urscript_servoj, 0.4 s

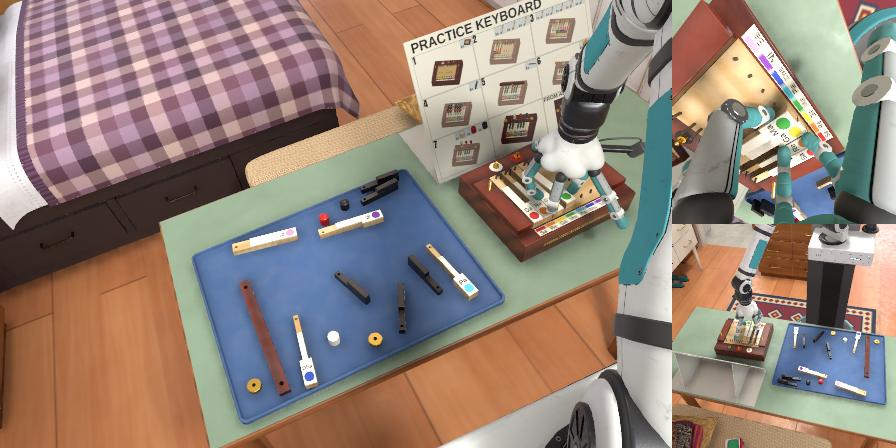R joints 35 49 94 0 37 -128, 521 -328 87, 0 0 -100, -4 100 0, 46, tips 0 -31 147, 112 -37 129, 18 25 146, -18 25 146, -112 -37 129. Torso joints 765. Base. Camera 46 195 826, 63 -14 -77, -36 -92 -13
servoj([0.6187, 0.8500, 1.6473, 0.0010, 0.6447, -2.2334])
rq_move(180)
set_thumb([0.000, -0.031, 0.147])
set_index([0.112, -0.037, 0.129])
set_middle([0.018, 0.025, 0.146])
set_ring([-0.018, 0.025, 0.146])
set_little([-0.112, -0.037, 0.129])
set_torso([0.765])
set_base([0.000, 0.000, 0.0000])

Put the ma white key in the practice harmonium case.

servoj([0.6121, 0.8342, 1.6639, 0.0003, 0.6435, -2.2261])
rq_move(179)
set_thumb([0.000, -0.032, 0.147])
set_index([0.113, -0.037, 0.130])
set_ring([-0.019, 0.026, 0.146])
set_little([-0.112, -0.036, 0.129])
